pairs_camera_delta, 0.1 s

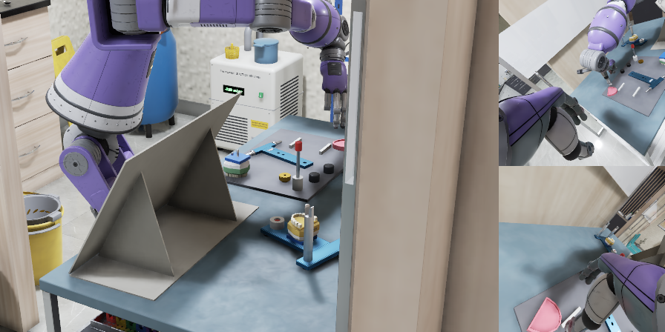R 223 -124 2025, 0 92 40, -2 40 -92, 73, tips 15 3 124, 24 90 126, 6 91 126, -10 40 66. L 177 -429 2249, 0 92 40, -63 -31 71, 39, tips 15 -20 124, 24 -73 125, 7 -74 126, -10 -41 66. Base. Camera 798, 0 -92 -40

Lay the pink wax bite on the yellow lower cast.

R: position x=+5 y=-1 z=+24 rotation rx=+0.0 ry=-2.1 rz=-1.5 grip=+1 thumb thumb_x=+0 thumb_y=+0 thumb_z=+0 index index_x=+0 index_y=+0 index_z=+0 middle middle_x=+0 middle_y=+0 middle_z=+0 ring ring_x=+0 ring_y=+0 ring_z=+0 | L: position x=+0 y=+0 z=+0 rotation rx=-0.1 ry=+0.0 rz=-0.1 grip=+1 index index_x=+0 index_y=-1 index_z=+0 middle middle_x=-1 middle_y=-1 middle_z=+0 ring ring_x=+0 ring_y=+0 ring_z=+0 | base forward=+0 left=+0 turn_left=+0.0
